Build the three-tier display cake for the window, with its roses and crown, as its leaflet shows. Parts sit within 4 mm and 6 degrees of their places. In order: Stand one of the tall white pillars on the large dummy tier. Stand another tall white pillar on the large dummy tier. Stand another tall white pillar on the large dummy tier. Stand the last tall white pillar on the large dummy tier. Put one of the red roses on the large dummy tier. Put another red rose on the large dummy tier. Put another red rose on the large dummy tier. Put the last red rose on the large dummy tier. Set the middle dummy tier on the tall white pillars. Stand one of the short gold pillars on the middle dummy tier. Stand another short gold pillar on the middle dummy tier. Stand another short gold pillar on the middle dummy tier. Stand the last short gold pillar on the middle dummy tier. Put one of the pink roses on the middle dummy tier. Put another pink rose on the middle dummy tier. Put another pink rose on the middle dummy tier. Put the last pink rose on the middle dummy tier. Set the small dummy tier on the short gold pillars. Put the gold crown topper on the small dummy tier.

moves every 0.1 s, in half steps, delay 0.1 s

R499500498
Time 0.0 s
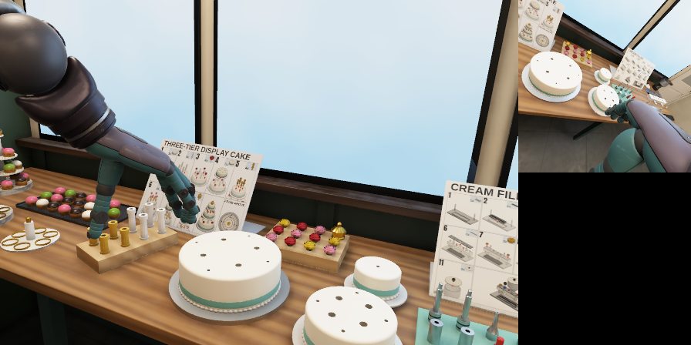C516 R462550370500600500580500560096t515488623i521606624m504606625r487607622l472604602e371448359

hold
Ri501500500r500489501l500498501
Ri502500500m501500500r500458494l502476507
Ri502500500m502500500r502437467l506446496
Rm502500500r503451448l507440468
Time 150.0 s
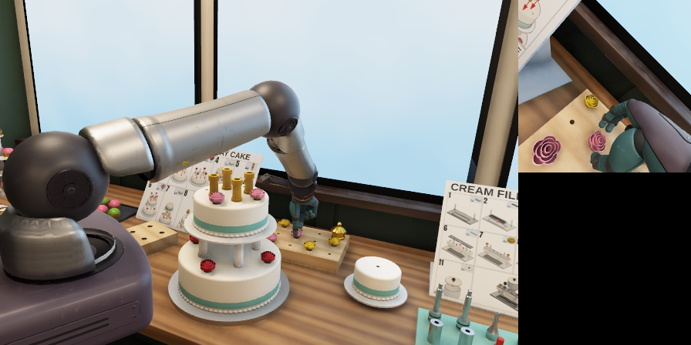C516 R533618516500600500523500597039t515520624i523574626m507574625r490540566l479539560e506517417

Rt500505500i500494500m500495500
Rt500504500i500495500m500495500
Rt500504500m500495500
Rt500503499i500498499m500499499
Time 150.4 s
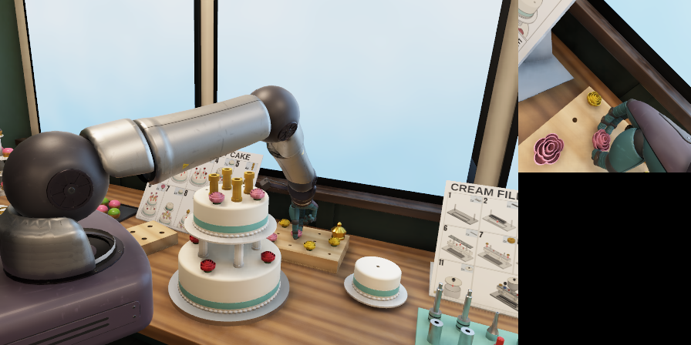C516 R533620516500600500523500597028t515524625i524567626m507568626r490540566l479539560e506519418

Rt501508498i500497499m500498499r500500498l500500498
Rt501512497i499495498m499497498r500500497l501500497
Rm499496498r500500497
R500484497i499493499m500494499r500500497l501501497
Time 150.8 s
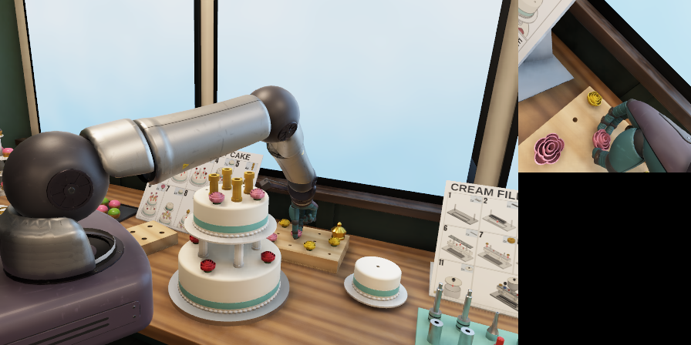C516 R533620516500600500523500597025t515527624i523566625m506567625r490540564l479539557e506519418

R500460497m500495499r500500497
R497426495r500500497l500500498
R493396490502502499500r500500497l500500498
R482380481
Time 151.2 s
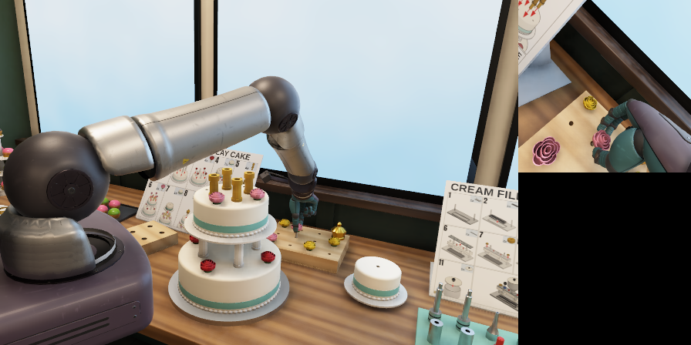C516 R533612516500600500523500597023t515527624i523565626m506566625r490540560l479540555e506515417

R472374471500504500500t500511497m500495498r500501497l500501498
R461378459498504501500
R452384450498506501500
R444392442500506500500t501510498i500494498r499501499l500501498
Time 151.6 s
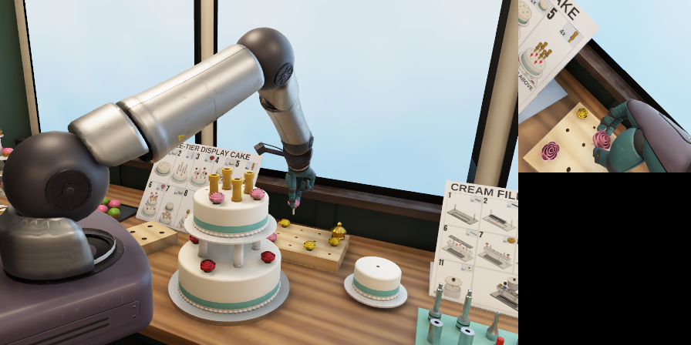C516 R528592511500600501526499597022t515528624i523565626m506566625r490541557l479541552e501497412

R439398435500508500500e446390445
R433406430500508500500
R428412426498510501500r500502499
R424420424498510501500
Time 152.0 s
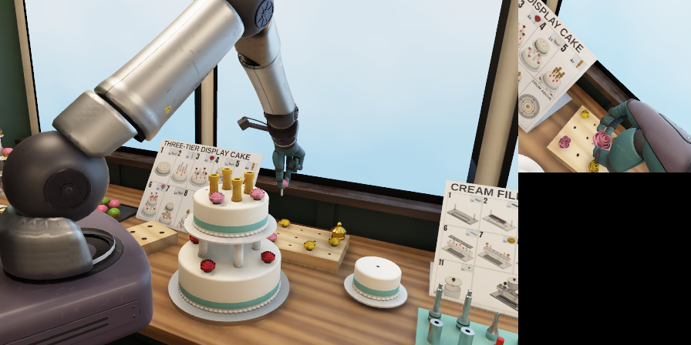C516 R517575500500600501530499595022t515528624i524564625m506566625r490542556l478542551e492477403

R421426421498510501500
R418436416498510501500
R416446413498510501500
R421466421500510500500
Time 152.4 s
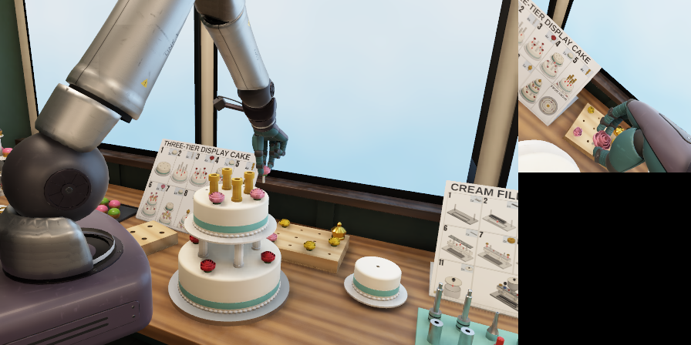C516 R502561485500600501537499593021t515528624i524564625m506566625r490543556l478542550e473458389

R439492438
R461508459498504501500
R482510478498502501500
hold
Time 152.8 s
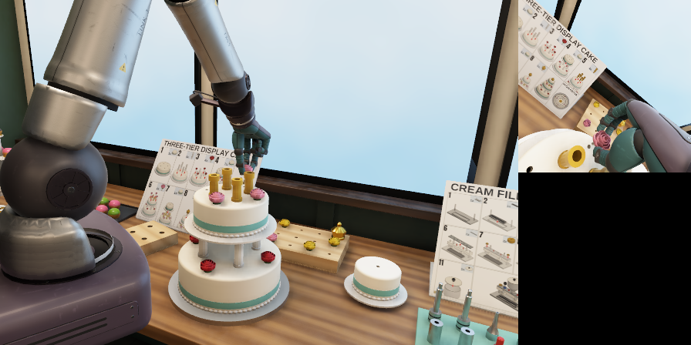C516 R494561477500600501540499592021t515528624i524564625m506566625r490543556l478542550e464454385

hold
hold
R499508498
R499520498
R498534497
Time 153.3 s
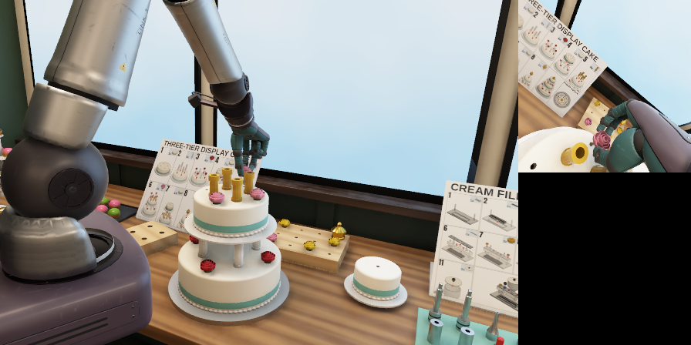C516 R493561477500600500540500592021t515528624i524564625m506566625r490543556l478542550e464453386

R499542496
R499532496
hold
hold
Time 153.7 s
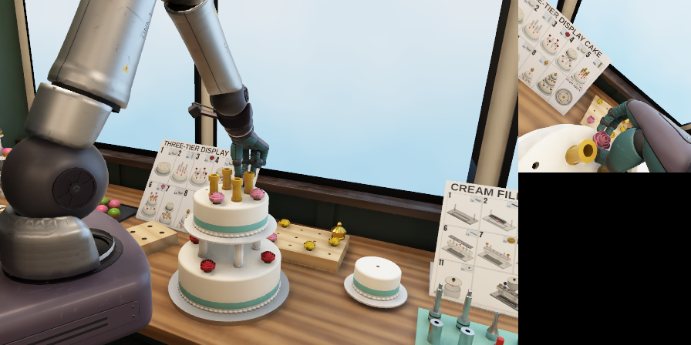C516 R493568477500600500540500592021t515528624i524564625m506566625r490543556l478542550e464455390

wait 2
Rt501505499i499497499m500498499
Rt500499500i500501500m500500501
Rt500498500i500502500m500502500
Rt500496500i500504500m500504500
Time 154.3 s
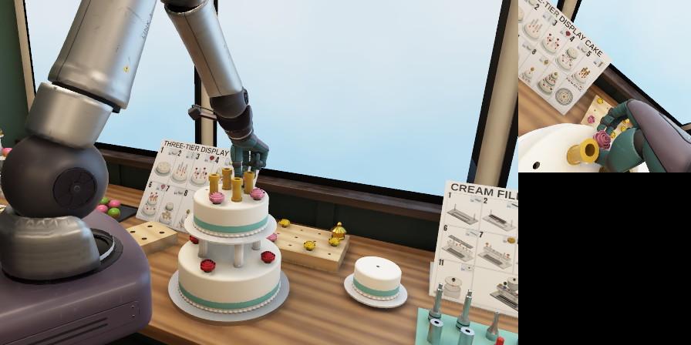C516 R493568477500600500540500592024t515527624i524565625m506566625r490543556l478542550e464455390

Rt500496500i500504500m500504500
Ri500504500m500503500
Ri500503500m500502500r500499502l500499501
Ri500502500r500498506l501498505
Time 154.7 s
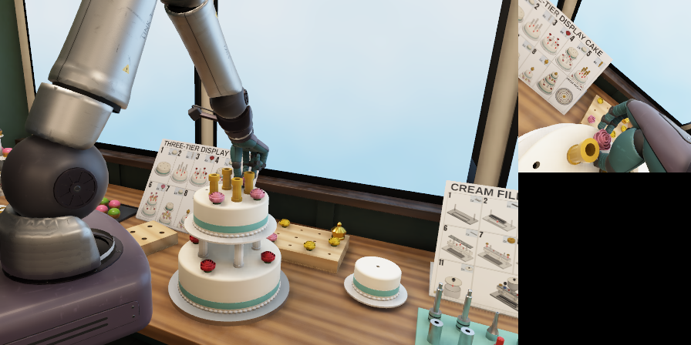C516 R493568477500600500540500592032t515523624i524570625m506570625r490543556l478542551e464455390

R500490497i500502500r500498504l500498504
R500474497r500499506l501499506
R503450500500496500500t500497500i500503500m500503500r500499505
R503424505500492500500l501500504
